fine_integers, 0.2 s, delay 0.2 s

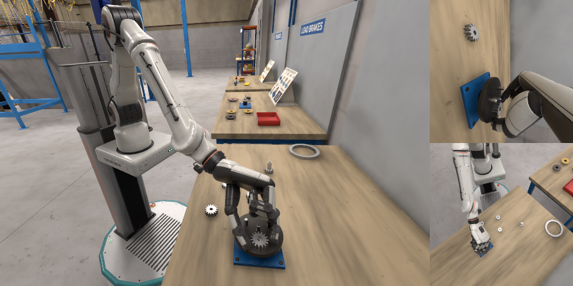R 747 -185 68, 49 -56 -67, 75 67 -2, 27, tips 21 33 176, 21 99 178, 10 64 89, -14 62 79, -31 59 72. Base. Camera 832 -486 470, -49 75 -45, 85 52 -5
74705,-18527,6766,9492,21441,-4496,2742,2147,3285,17635,2087,9923,17793,953,6391,8894,-1422,6152,7925,-3137,5919,7211,0,0,0

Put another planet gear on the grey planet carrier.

74094,-18268,9122,9313,21594,-4386,3870,2147,2585,17635,2172,10776,17799,854,6282,10161,-1408,5966,8774,-3043,5593,8136,8,0,0
